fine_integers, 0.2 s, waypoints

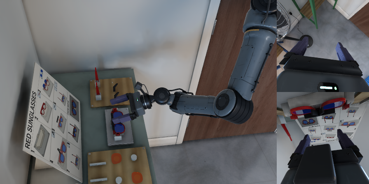R 387 -608 931, 68 -67 -30, 70 71 -1, 94. L 476 46 1005, -10 -51 -85, -97 25 -3, 94. Base. Camera 951 -109 1811, -58 -40 -71, -60 80 4
38740,-60829,93091,7209,17757,-5364,9400,47587,4625,100505,16319,-21303,4998,9400,0,0,0

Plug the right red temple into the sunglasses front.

38741,-60828,94091,7204,17753,-5370,9400,47587,4626,101505,16317,-21298,4990,9400,4,0,1
